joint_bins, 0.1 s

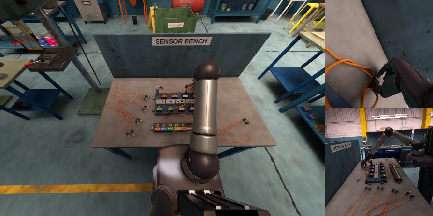R joints 5 63 -11 74 -4 0 -21, 725 -171 17, 7 -43 -90, 99 16 0, 11, tips 15 29 125, 15 65 125, 7 44 74, -10 40 66, -21 39 60. Torso joints 751. Base. Head 0 57. Camera 13 153 763, 54 0 -84, 0 -100 0

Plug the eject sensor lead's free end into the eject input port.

128 128 128 128 128 128 128 30 128 128 128 128 128 128 128 128 128 128 128 128 128 128 128 128 128 128 128 128 128
